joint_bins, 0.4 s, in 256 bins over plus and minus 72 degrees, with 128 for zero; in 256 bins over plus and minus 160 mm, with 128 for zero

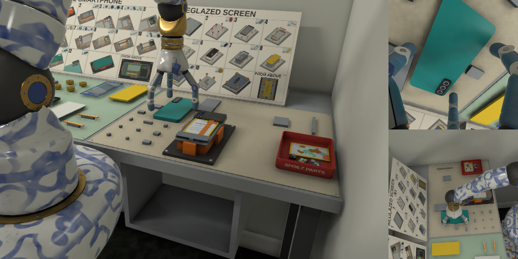R joints -7 30 -1 101 0 49 -94, 523 58 27, 0 0 -100, -19 98 0, 121, tips 0 -69 147, 59 34 147, -59 34 147. Torso joints 436. Base. Camera -152 -419 324, 78 46 -42, 52 -85 3

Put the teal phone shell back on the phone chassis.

128 130 128 129 128 125 128 218 128 128 128 128 128 128 128 128 128 128 128 128 128
